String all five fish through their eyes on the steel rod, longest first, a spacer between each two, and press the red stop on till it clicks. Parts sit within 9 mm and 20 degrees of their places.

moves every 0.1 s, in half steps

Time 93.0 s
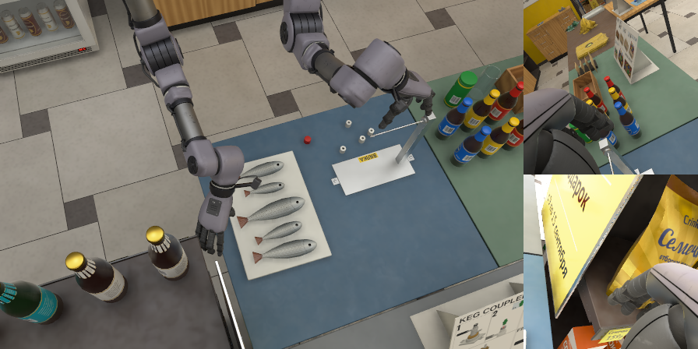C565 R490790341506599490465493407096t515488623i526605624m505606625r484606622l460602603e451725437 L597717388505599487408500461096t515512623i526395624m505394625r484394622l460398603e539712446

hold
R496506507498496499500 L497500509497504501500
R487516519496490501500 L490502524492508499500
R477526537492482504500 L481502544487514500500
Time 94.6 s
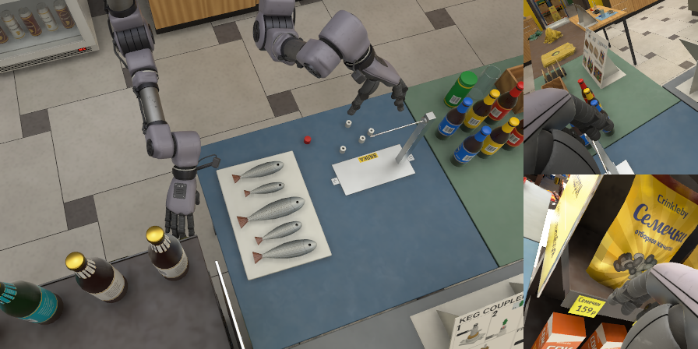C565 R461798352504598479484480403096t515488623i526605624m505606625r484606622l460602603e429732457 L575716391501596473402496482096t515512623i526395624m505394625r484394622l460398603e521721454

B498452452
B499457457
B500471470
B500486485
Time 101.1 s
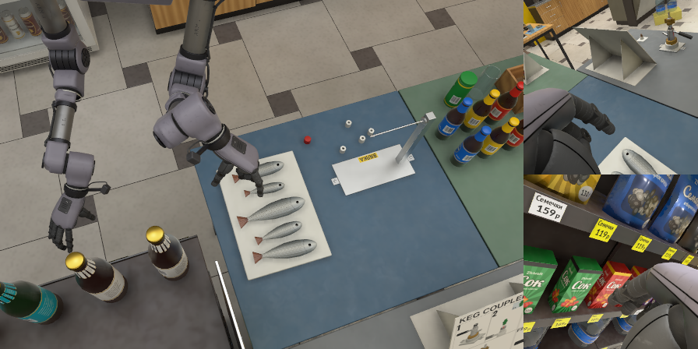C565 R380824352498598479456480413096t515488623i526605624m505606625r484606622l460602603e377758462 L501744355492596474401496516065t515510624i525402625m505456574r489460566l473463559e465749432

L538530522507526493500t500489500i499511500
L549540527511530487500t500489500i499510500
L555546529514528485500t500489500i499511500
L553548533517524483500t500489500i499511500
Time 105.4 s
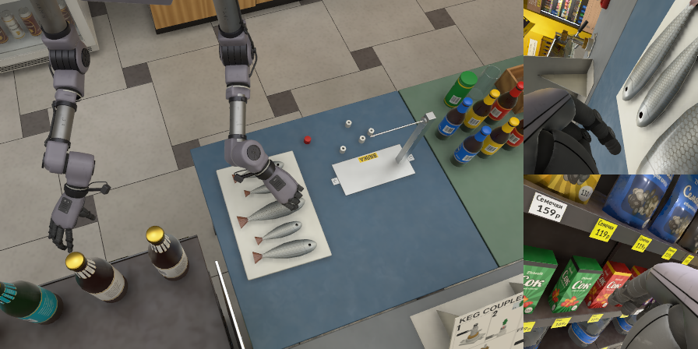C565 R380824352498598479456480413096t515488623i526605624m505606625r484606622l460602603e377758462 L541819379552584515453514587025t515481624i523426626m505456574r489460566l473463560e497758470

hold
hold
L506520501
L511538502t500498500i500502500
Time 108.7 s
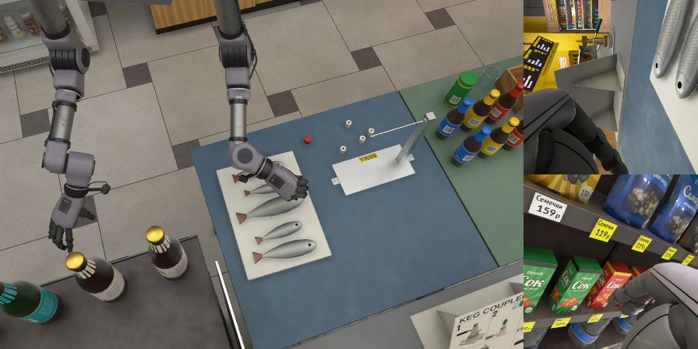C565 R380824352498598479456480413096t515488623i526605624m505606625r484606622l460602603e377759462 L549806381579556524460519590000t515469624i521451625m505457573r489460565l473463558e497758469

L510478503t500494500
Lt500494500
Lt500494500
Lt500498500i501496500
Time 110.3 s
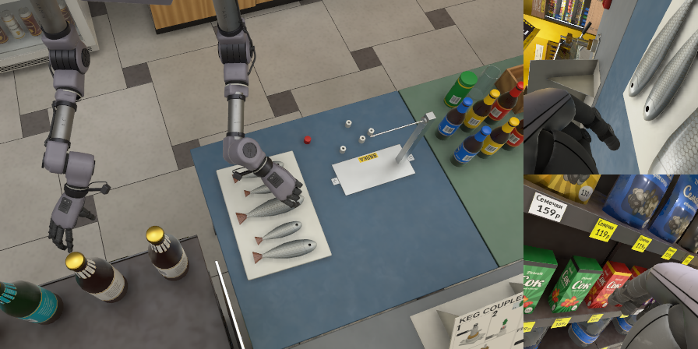C565 R380824352498598479456480413096t515488623i526605624m505606625r484606622l460602603e377758462 L541816381558580516454515588033t515486625i523421626m505456574r489460566l473463559e497758472

L501512502497500510500
L500504500
hold
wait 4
L500502500
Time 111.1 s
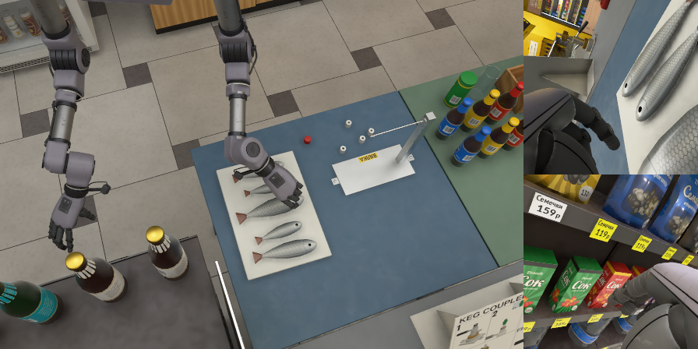C565 R380824352498598479456480413096t515488623i526605624m505606625r484606622l460602603e377758462 L541819381553584515453514587033t515486625i523421626m505456574r489460566l473463559e497758473

hold
hold
hold
L506520501500500503500
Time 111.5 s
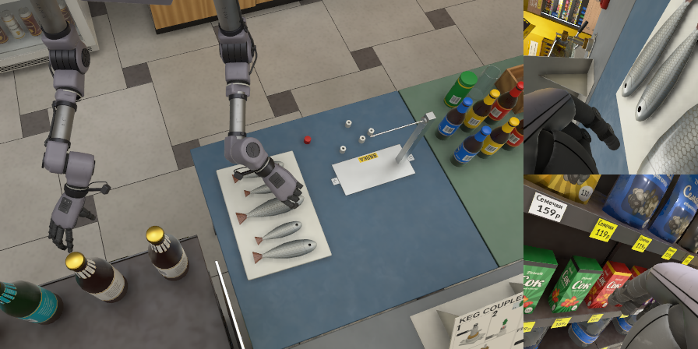C565 R380824352498598479456480413096t515488623i526605624m505606625r484606622l460602603e377758462 L541819381553584515453514587033t515486625i523421626m505456574r489460566l473463559e497758473

L511540502
L512540503
L507530503500502500500
L507524503
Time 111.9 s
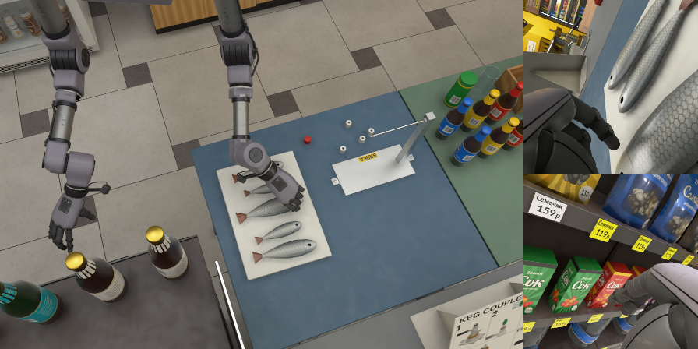C565 R380824352498598479456480413096t515488623i526605624m505606625r484606622l460602603e377758462 L543827381552584514454514588033t515486625i523421626m505456574r489460566l473463559e498758470

L507520503
L503512500
hold
hold
Lt504500500
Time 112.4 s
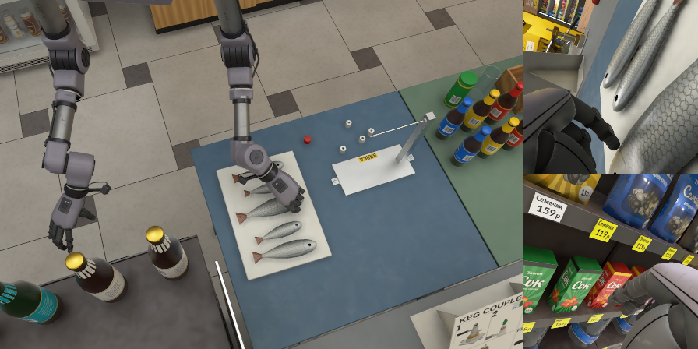C565 R380824352498598479456480413096t515488623i526605624m505606625r484606622l460602603e377758462 L543829381552584515454513588033t512487624i523421626m505456574r489460566l473463559e499758469

Lt504497500i500502500
L501504504t503494500i499505500
L501502504t503495501
Li500505500
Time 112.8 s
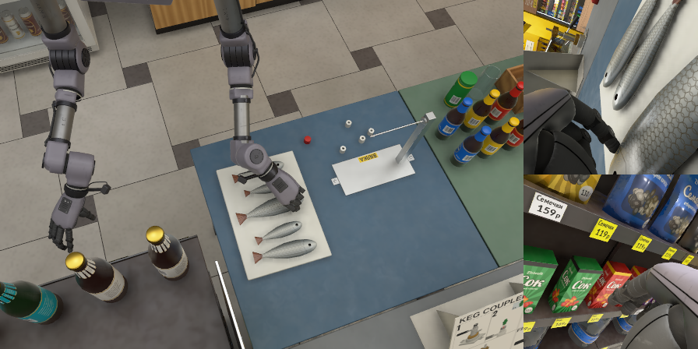C565 R380825352498598479456480413096t515488623i526605624m505606625r484606622l460602603e377759462 L543828381552584515454513588029t512484624i523425626m505456574r489460566l473463559e499758470

L503502500t503496500i500505500
Lt503495500i500505500
L501502502i499505500
Lt502495500i499506500
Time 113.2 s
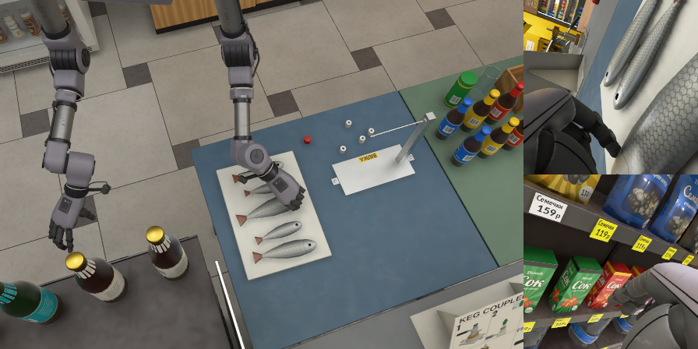C565 R380824352498598479456480413096t515488623i526605624m505606625r484606622l460602603e377759462 L544828381552584515454513588024t513482624i522430626m505456574r489460566l473463559e499758470

Lt502495500i499506500
Lt502494500i499506500
Lt502494500i499506500
Lt502494500i499506500
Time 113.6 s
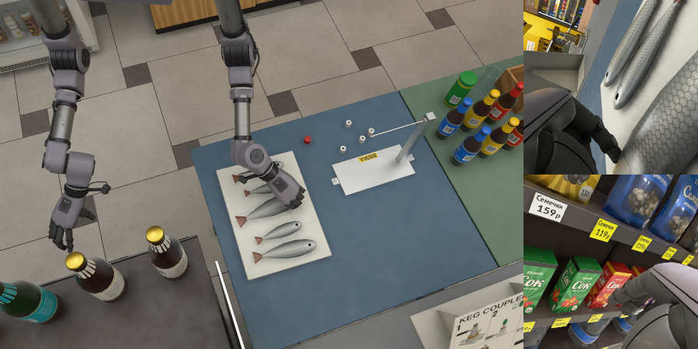C565 R380824352498598479456480413096t515488623i526605624m505606625r484606622l460602603e377758462 L544828381552584515454513588016t513477625i522437626m505456574r489460566l473463559e499758470

Lt502494500i500502500
Lt502494500
Lt501494500
Lt501494500
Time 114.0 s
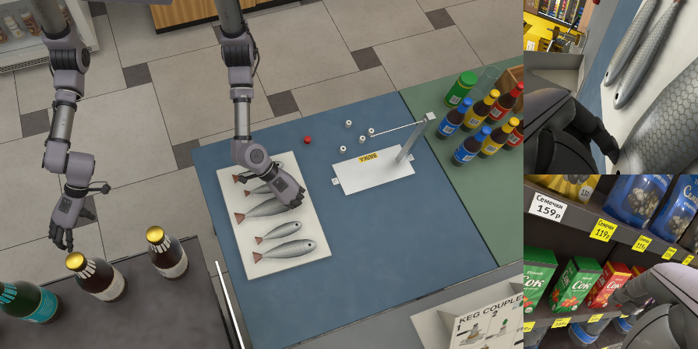C565 R380824352498598479456480413096t515488623i526605624m505606625r484606622l460602603e377758462 L544829381552584515454514588010t514472625i522438626m505456574r489460566l473463559e499758470

Lt501494500
Lt502497499i500503499
Lt502490497i499513496m500500499r500500499l500499499
Lt503482494i498521492m500500497r500500497l500500498
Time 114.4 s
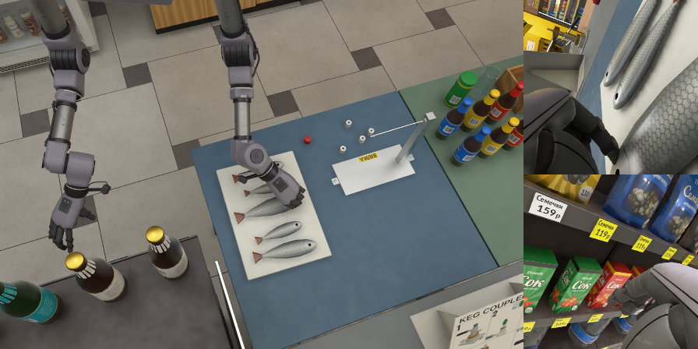C565 R380824352498598479456480413096t515488623i526605624m505606625r484606622l460602603e377758462 L544829382552584514454514588007t514470624i522439626m505456574r489460565l473462559e499758470

Lt503479493i498522491l500500497
Lt502486496i499514495m500500497r500500497
Lt503489497i499510496m500500497r500500497l500500498
L500498500t504487497i499512496m500500497l500500498
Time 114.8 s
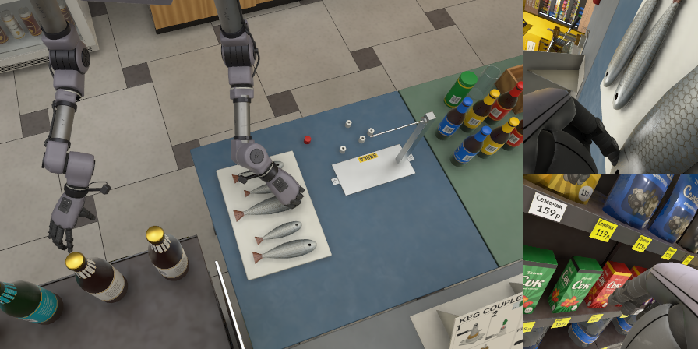C565 R380824352498598479456480413096t515488623i526605624m505606625r484606622l460602603e377758462 L543829381552584514454514588006t513469624i522441625m505456569r489460561l473463556e499758470

L500484500501496492500t504486496i499513495m500500497r500500497l500500498
L502468499503494483500m500500497r500499497l500500498
L506450498506494474500t503486496i499514495m500500497l500499498
L513434498508496467500m500500497r500499498l500499498
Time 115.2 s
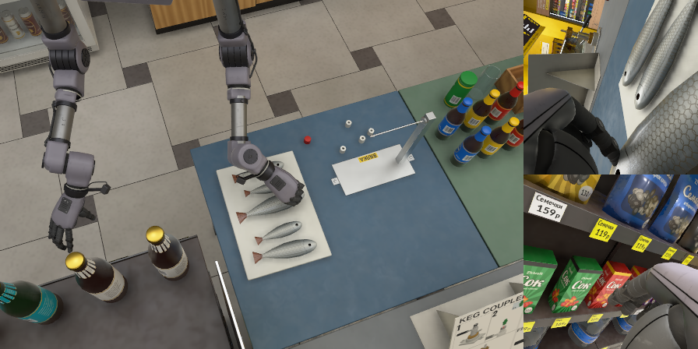C565 R380824352498598479456480413096t515488623i526605624m505606625r484606622l460602603e377758462 L545820382563575519453518586006t513469624i522440626m505456566r488459558l473462553e497758469

L520426498510498463500t503484495i499515494m500500497r500499498l500499498
L526426501513498463500t504481494i499518492m500499498
L530430503513500466500t504478492i498521490m500499498r500499499l500499499
L530434508513500466500t505476491i498524489r500499499
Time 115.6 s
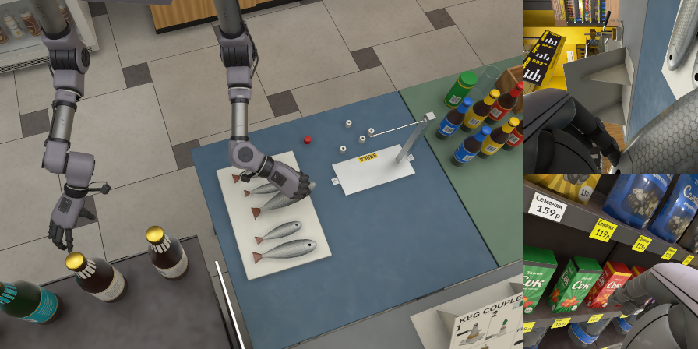C565 R380824352498598479456480413096t515488623i526605624m505606625r484606622l460602603e377758462 L550805382579557524457522588005t513469624i521441625m505455563r488458556l473461552e498758469

L530440511513500463500t505473489i498526487l500499499
L530446511514502465500t507470487i498528485l500499499
L533450511516502464500t507471488
L532454514514500465500
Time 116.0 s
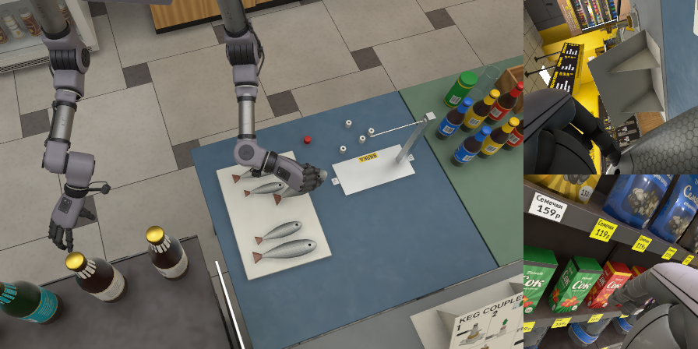C565 R380824352498598479456480412096t515488623i526605624m505606625r484606622l460602603e377758462 L558790385592528529465522591003t511467623i521442625m505455562r488457556l472460551e502757470

L532458517512500465500
L532460517512500465500
L532462517514500465500
L532466514514500465500t510472488
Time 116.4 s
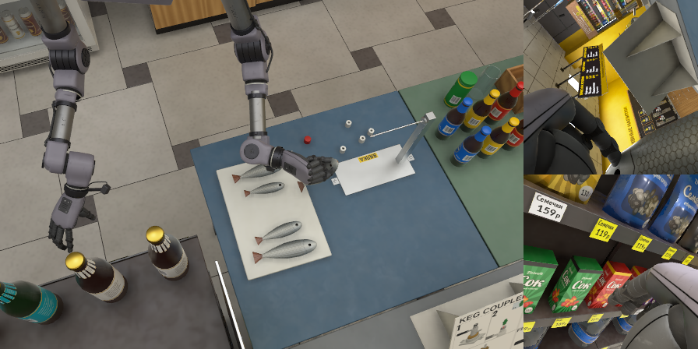C565 R380824352498598479456480412096t515488623i526605624m505606625r484606622l460602603e377758462 L565782388595503530470522593003t510467623i521442625m505455562r488457556l472460551e509756472

L532468514512500465500
L533470515512500465500
L533472515512498465500
L535474514512500465500
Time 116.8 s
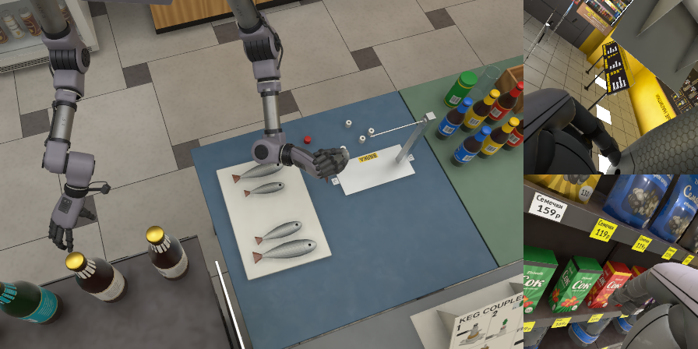C565 R380825352498598479456480412096t515488623i526605624m505606625r484606622l460602603e377758462 L572774392592475529476521595003t511467623i521442625m505455562r488457556l472460551e516754472

L534476513513500466500
L534482513513500466500
L527490510512500472500
L519496506508500480500
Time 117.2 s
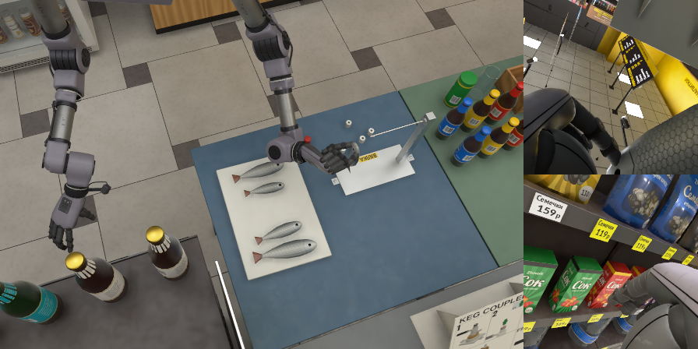C565 R380824352498598479456480413096t515488623i526605624m505606625r484606622l460602603e377758462 L579769394582449525481517597003t511467623i521442625m505455562r488457556l472460551e522751471

L510500503505500489500
hold
hold
L506496508497504510500t511472488i498528485
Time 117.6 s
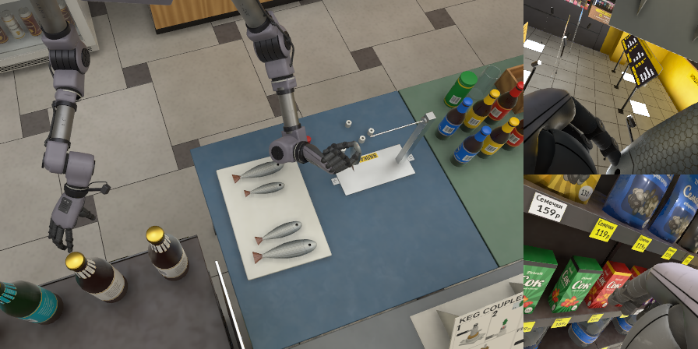C565 R380824352498598479456480413096t515488623i526605624m505606625r484606622l460602603e377758462 L579769394581446524482516597003t511467623i521442625m505455562r488457556l472460551e523750470

L513494518493506517500
L517494527492508523500
L518494529491510526500
L516494526492510523500
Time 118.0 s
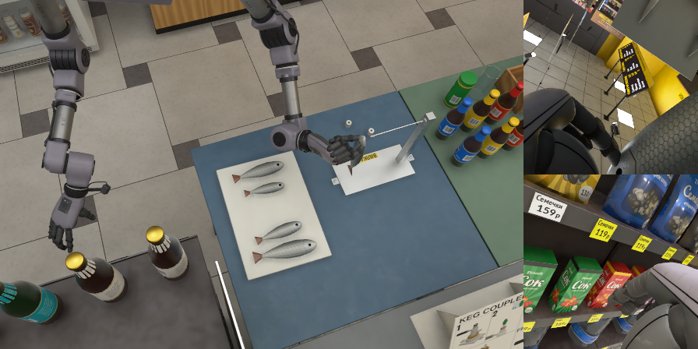C565 R380824352498598479456480412096t515488623i526605624m505606625r484606622l460602603e377758462 L583768400591464521485519597004t515468624i521442625m505455562r488457556l472460551e527747480

L514496519493508517500
L513498511
L512498506500500503500
L513500505t506471487
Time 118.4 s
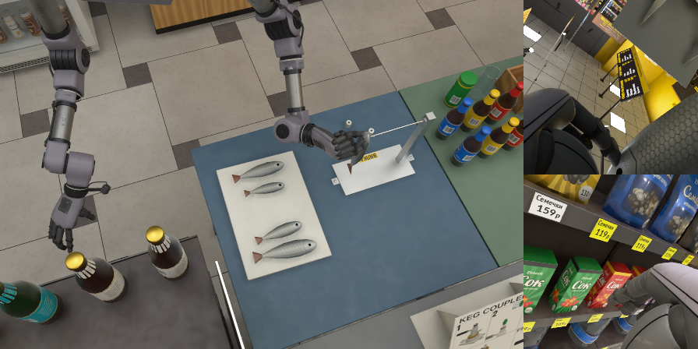C565 R380824352498598479456480412096t515488623i526605624m505606625r484606622l460602603e377758462 L586768402593470520486521597004t515468624i521442625m505455562r488457556l472460551e531744485

L515500504
L516500506
L513500505
L507500503
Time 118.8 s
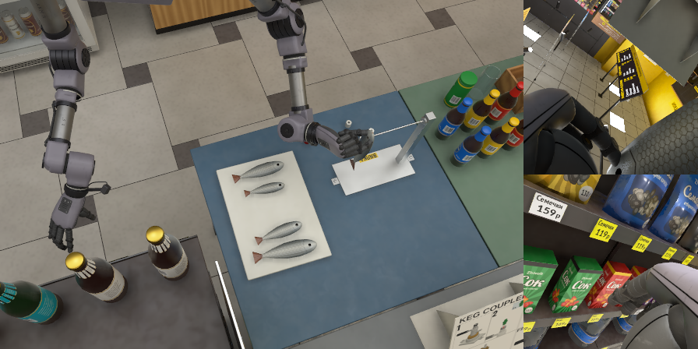C565 R380825352498598479456480413096t515488623i526605624m505606625r484606622l460602603e377758462 L589768404593470520486521597004t513467624i521442625m505455562r488457556l472460551e532743485

hold
hold
L510500503
L520500508
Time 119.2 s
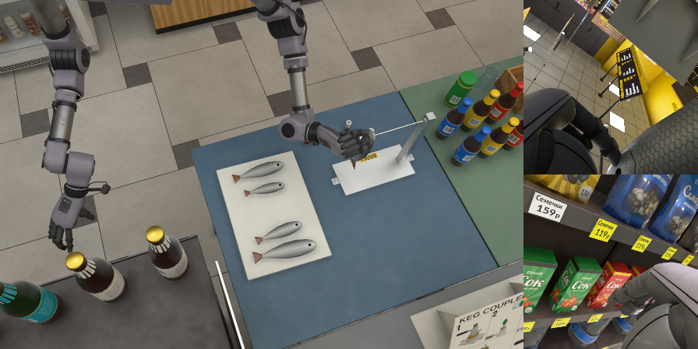C565 R380824352498598479456480413096t515488623i526605624m505606625r484606622l460602603e377758462 L591768404593470520486521597004t513467624i521442625m505455562r488457556l472460551e533743485

L526498509
L522500506t506478492i498522490
L513500505t502492498i499508497
L507500503t500501500i500499500
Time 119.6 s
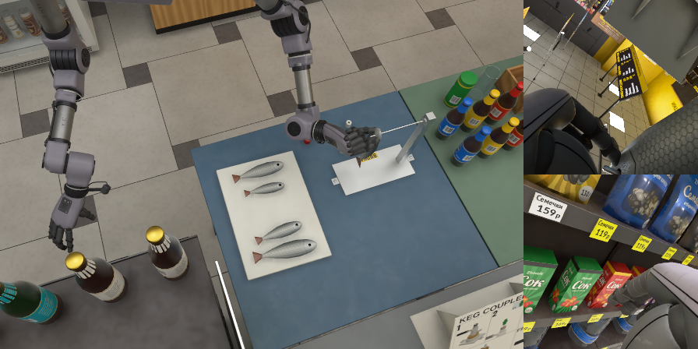C565 R380824352498598479456480413096t515488623i526605624m505606625r484606622l460602603e377758462 L595768405593470520486521597005t513468624i522441625m505455562r488457556l472460551e535741485

hold
hold
Lt500500499i500500499
Lt500502500i500498500
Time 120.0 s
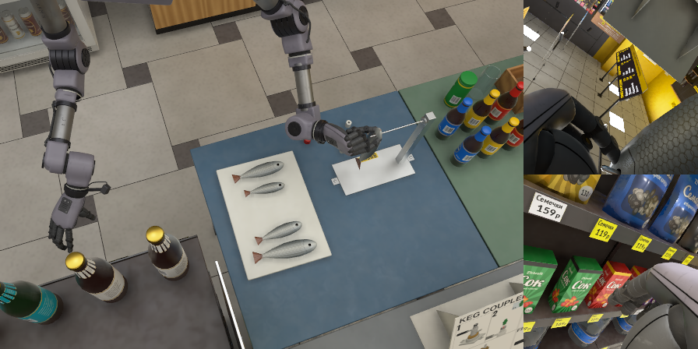C565 R380824352498598479456480413096t515488623i526605624m505606625r484606622l460602603e377758462 L595768405593470520486521597008t513470624i522439625m505455562r488457556l472460551e535741485

Lt501506500i501493500m500501503r500501503l500501502
Lt502511500i501488500m500501506r500501505l501502505
L496502498498500504500t502511500i501487500r500501505l501502507
L484506494498498511500t501506500i500494500m500500506r500501506
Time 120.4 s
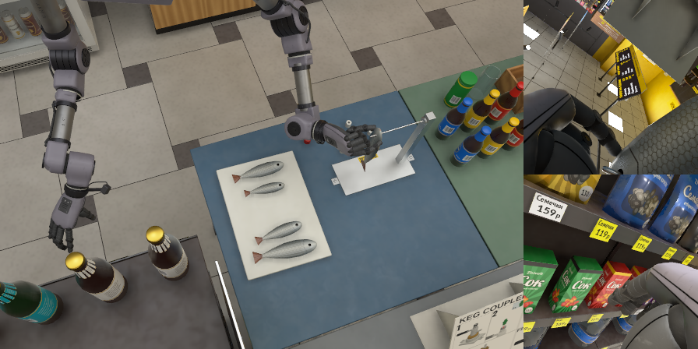C565 R380825352498598479456480413096t515488623i526605624m505606625r484606622l460602603e377758462 L594768405594472520485521597024t515480624i523427625m505456568r488458561l473462556e535741485

L473518493498496521500t500500501i500500501m500500506r500501505l500500504
L465536493494494529500t500498501m500500505r500501504l500500502
L462550498491494531500i500502500m500500503
L463558507489494533500
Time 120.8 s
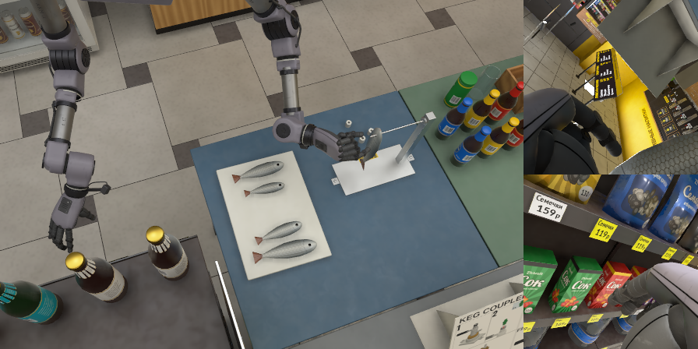C565 R380824352498598479456480413096t515488623i526605624m505606625r484606622l460602603e377758462 L587777404597494525477522595022t515479625i523428626m505456574r489460565l473462559e529745486

L468560521486494535500r500500501
L473558531485494533500
L480554544483494532500
L488550555483494532500
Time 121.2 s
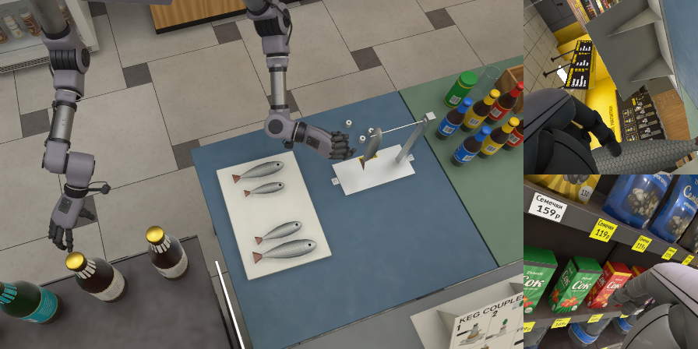C565 R380824352498598479456480413096t515488623i526605624m505606625r484606622l460602603e377758462 L581791412594521528467526591022t515479625i523429625m505456574r489460566l473462559e523747490

L498544563485492530500
L509540570485490530500
L521538571485488530500
L537536572485488530500
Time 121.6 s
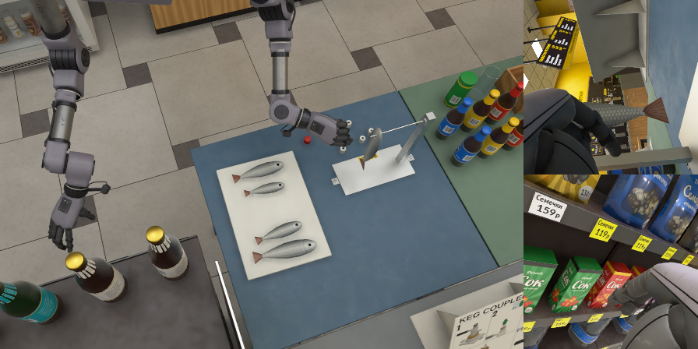C565 R380825352498598479456480412096t515488623i526605624m505606625r484606622l460602603e377758462 L584801427584545531454527584022t515479625i523429625m505456574r489460566l473462559e526742500

L551534567487488529500
L563536561487486529500
L571538550487484529500
L575540540487486529500
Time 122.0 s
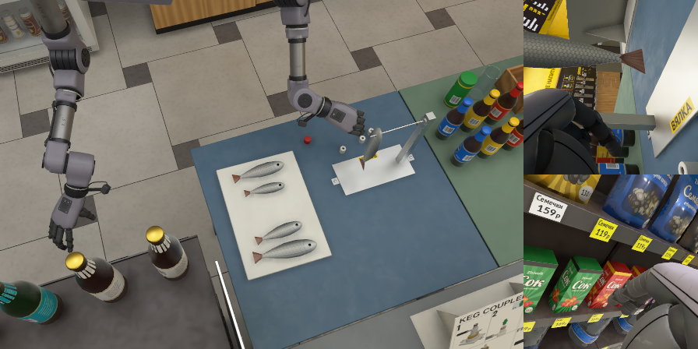C565 R380824352498598479456480412096t515488623i526605624m505606625r484606622l460602603e377758462 L597810440568566533440524576022t515479625i523429625m505456574r489460566l473462559e536732504

L575542530488486531500
L567542521488486531500
L551536510488488528500
L532526507491490521500
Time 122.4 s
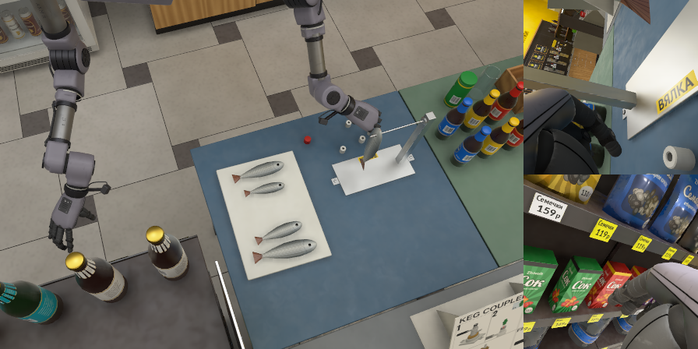C565 R380824352498598479456480413096t515488623i526605624m505606625r484606622l460602603e377758462 L610819444549581532428516568022t515479625i523429625m505456574r489460566l473462559e543728500

L515516504493492515500
hold
hold
hold
hold
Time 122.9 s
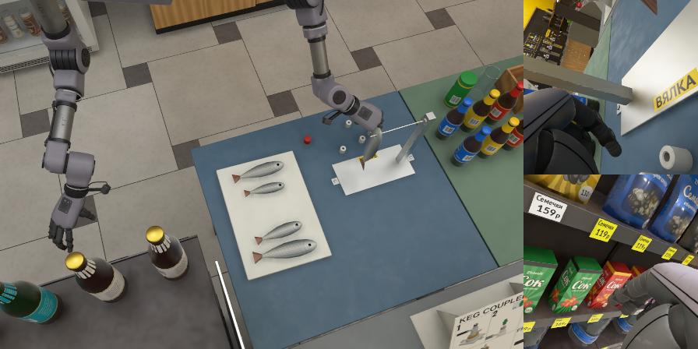C565 R380824352498598479456480413096t515488623i526605624m505606625r484606622l460602603e377758462 L611821445544584532426514565022t515479625i523429625m505456574r489460566l473462559e544728499

L508524504t500496500i500502500
L513548508502502499500t500494500i499504500
L509550509
L507536507t500494500i499504500
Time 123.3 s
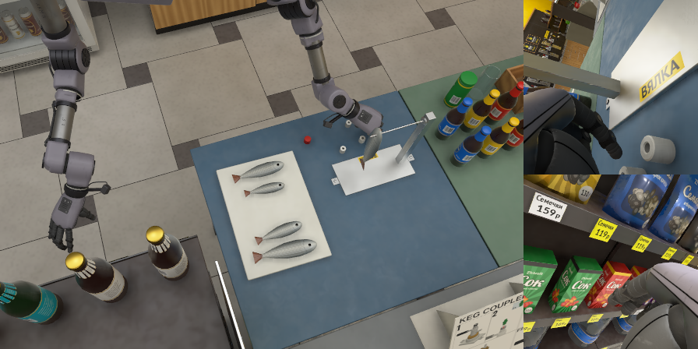C565 R380824352498598479456480413096t515488623i526605624m505606625r484606622l460602603e377759462 L613827446544584532426514566016t515475625i522431625m505456574r489460566l473462559e539735494

L505518504t500495500i499504500
Lt500495500i499504500
Lt500495500i499504500
Lt500495500i499504500
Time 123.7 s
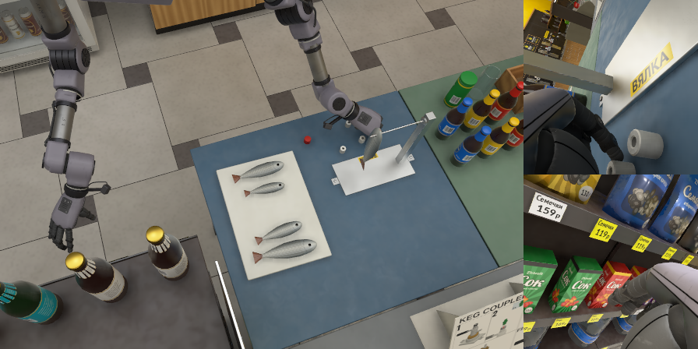C565 R380824352498598479456480413096t515488623i526605624m505606625r484606622l460602603e377758462 L613831446545584532426514566008t515469625i522436626m505456574r489460566l473462559e538736492

Lt500499500i500501500
Lt501495498i500505498r500500499
Lt501491497i499509497m500500497r500500497l500500498
Lt502488496i499511496
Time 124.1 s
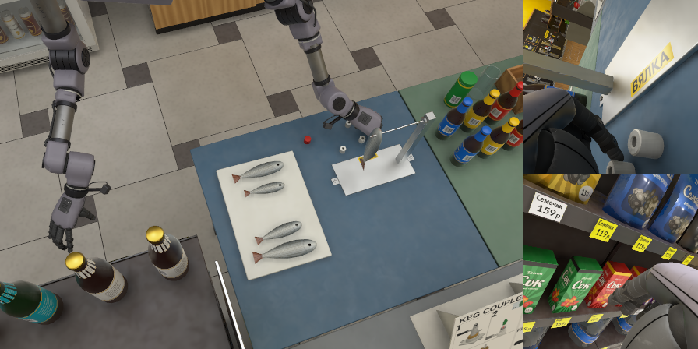C565 R380824352498598479456480413096t515488623i526605624m505606625r484606622l460602603e377758462 L613831446545584532426514566006t515468624i522437625m505456573r489460565l473462559e538736492

L500498500m500500497r500500497l500500497
L500488500501502492500m500500497r500500497
L497478500504504482500m500500497l500500498
L490464500509506474500m500500497r500500497l500500498
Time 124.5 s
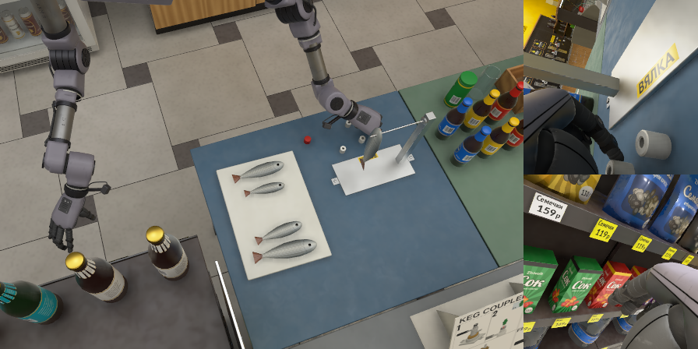C565 R380825352498598479456480413096t515488623i526605624m505606625r484606622l460602603e377758462 L613828446550580533428518567005t514467624i522438625m505456569r489460561l473462556e538736494

L484452499511508467500
L480446497513508466500m500500497r500499497l500499498
L477444495514508465500
L470442489514508465500m500500497r500499498l500499498
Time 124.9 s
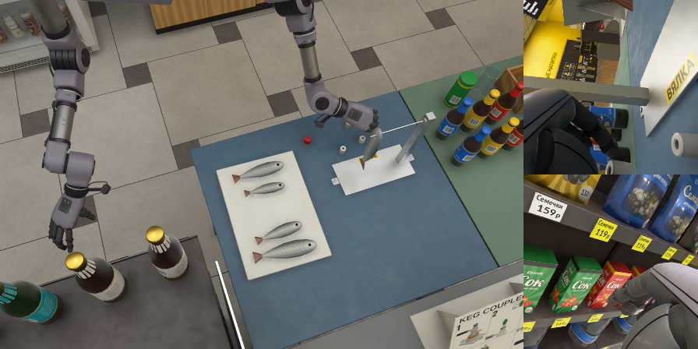C565 R380825352498598479456480413096t515488623i526605624m505606625r484606622l460602603e377758462 L610818446568565535437526573004t514467624i522438625m505456566r488459558l473462554e537735499

L463444487514508465500
L458446479516508464500i499510497m500499498r500499498l500499498
L453448472516508464500
L450452465517506466500
